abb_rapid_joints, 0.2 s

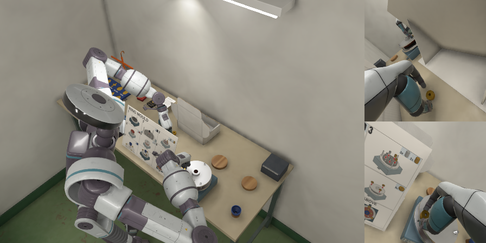R joints 83 27 -96 136 27 -81 72, 402 126 935, 0 1 -100, 77 64 1, 11, tips 21 36 153, 23 80 155, 9 55 80. L joints 99 106 -120 120 115 -37 -78, 315 476 845, 0 0 -100, -42 91 0, 25, tips 21 -26 153, 22 -89 155, 9 -54 93. Torso joints 518. Base. Camera 388 -939 2440, 2 69 -72, 100 -7 -4
T_ROB_R: MoveAbsJ [82.9,26.6,-96.0,136.1,27.2,-80.9,71.6], vmax, fine, tool0;
T_ROB_R: g_MoveTo 10.6;
T_ROB_R: Set_thumb [21.4,36.5,153.1];
T_ROB_R: Set_index [23.1,79.9,154.6];
T_ROB_R: Set_middle [8.6,55.0,79.5];
T_ROB_L: MoveAbsJ [98.5,106.1,-120.3,120.4,115.4,-36.9,-77.7], vmax, fine, tool0;
T_ROB_L: g_MoveTo 25.1;
T_ROB_L: Set_thumb [21.1,-26.4,153.2];
T_ROB_L: Set_index [22.1,-89.5,155.0];
T_ROB_L: Set_middle [8.9,-54.3,93.2];
Set_torso [517.8];
Set_base [0.0,0.0,0.0];

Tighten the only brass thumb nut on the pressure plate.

T_ROB_R: MoveAbsJ [82.9,26.6,-96.0,136.0,27.2,-80.9,71.6], vmax, fine, tool0;
T_ROB_R: g_MoveTo 0.0;
T_ROB_R: Set_thumb [21.8,40.5,152.1];
T_ROB_R: Set_index [23.6,75.8,153.4];
T_ROB_R: Set_middle [8.6,55.6,79.9];
T_ROB_L: g_MoveTo 25.3;
T_ROB_L: Set_thumb [21.2,-26.7,153.2];
T_ROB_L: Set_index [22.0,-89.6,154.9];
T_ROB_L: Set_middle [8.8,-53.8,93.1];
Set_base [-0.2,0.0,0.0];
